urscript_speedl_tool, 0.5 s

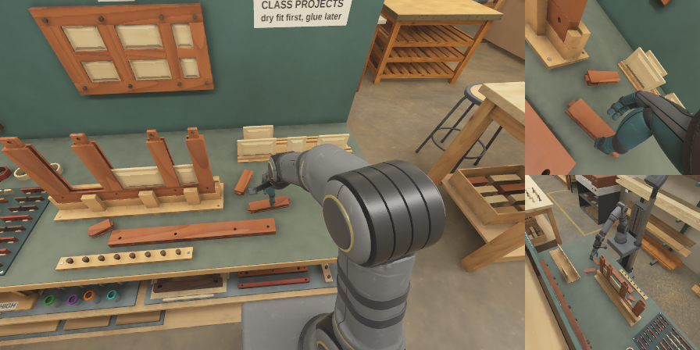R 22 592 442, 4 99 -16, -22 17 96, 42, tips 12 12 105, 20 67 106, 6 67 106. Base. Head -5 48. Camera 1494, 0 74 67, 100 0 0

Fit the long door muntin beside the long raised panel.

speedl(in_tool([0.002, 0.002, 0.001, 0.00, 0.00, 0.00]), a=5)
rq_move(120)
set_thumb([0.000, 0.000, 0.000])
set_index([0.000, 0.000, 0.000])
set_middle([0.000, 0.000, 0.000])
set_base([0.000, 0.000, 0.000])
set_head([0.00, 0.00])
